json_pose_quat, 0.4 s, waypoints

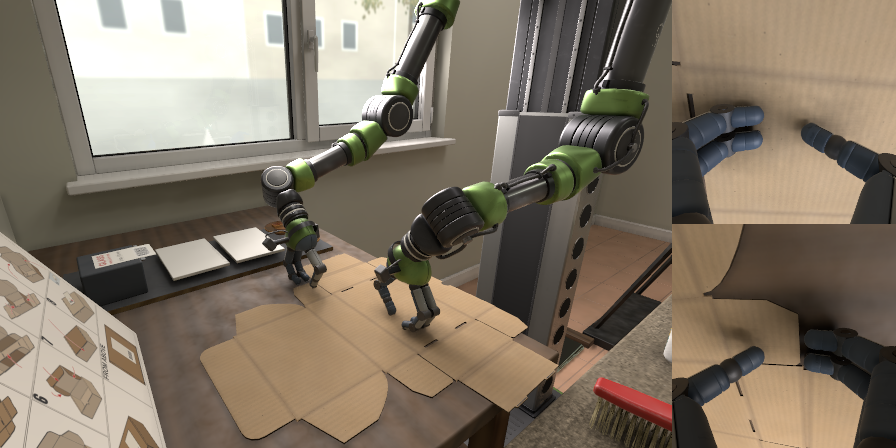R 567 -145 7, -1 19 -98, 2 -98 -19, 33, tips 0 -25 129, 12 25 131, -12 24 131. L 495 71 3, 13 -1 -99, 2 -100 1, 31, tips 0 23 128, 12 -25 131, -12 -25 129. Base. Camera 926 486 410, -54 -77 -34, -82 58 -2
{"right": {"position": [0.567, -0.145, 0.007], "rotation": [0.098, -0.995, -0.013, 0.002], "gripper": 0.033, "thumb": [0.000, -0.025, 0.129], "index": [0.012, 0.025, 0.131], "middle": [-0.012, 0.024, 0.131]}, "left": {"position": [0.495, 0.071, 0.003], "rotation": [0.004, 0.998, 0.009, 0.066], "gripper": 0.031, "thumb": [0.000, 0.023, 0.128], "index": [0.012, -0.025, 0.131], "middle": [-0.012, -0.025, 0.129]}, "base": [0.000, 0.000, 0.000]}

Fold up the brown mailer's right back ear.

{"right": {"position": [0.570, -0.146, 0.006], "rotation": [0.097, -0.995, -0.012, 0.003], "thumb": [0.000, -0.026, 0.130], "middle": [-0.012, 0.024, 0.130]}, "left": {"position": [0.493, 0.072, -0.005], "rotation": [0.003, 0.998, 0.009, 0.066], "gripper": 0.037, "thumb": [0.000, 0.029, 0.132], "middle": [-0.012, -0.024, 0.132]}}
